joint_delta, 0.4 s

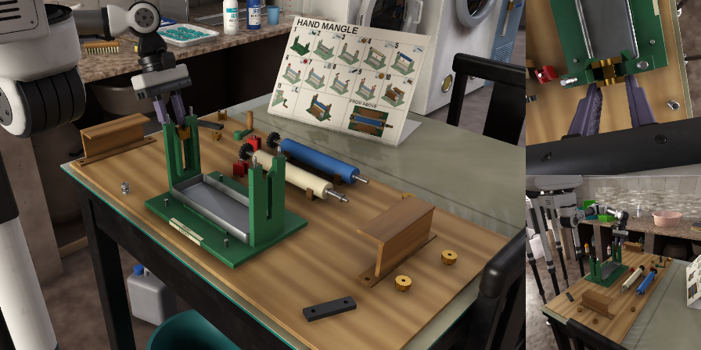R joints -99 93 90 126 68 79 65, 553 148 167, 0 -36 -93, -100 0 0, 27. Torso joints 662. Base. Camera 9 -705 609, 59 64 -49, 73 -68 0

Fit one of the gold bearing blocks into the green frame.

R499486529502528486504473 B500500500
